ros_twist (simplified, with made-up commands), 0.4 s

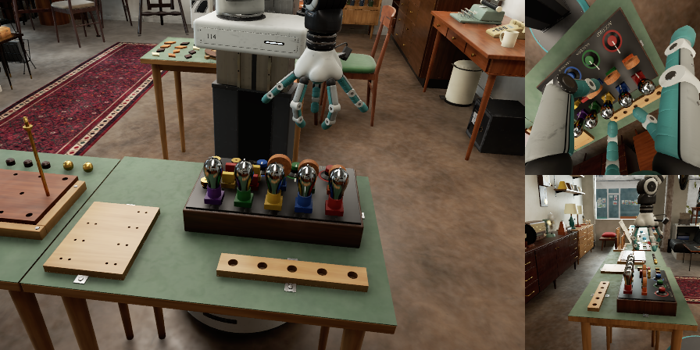R 424 301 272, -2 1 -100, 99 16 -2, 70, tips 0 -43 146, 109 -35 133, 25 35 147, -25 35 146, -113 -37 129. Base. Camera 1265 424 633, -82 -23 -53, -29 96 3

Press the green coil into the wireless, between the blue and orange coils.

finished: true
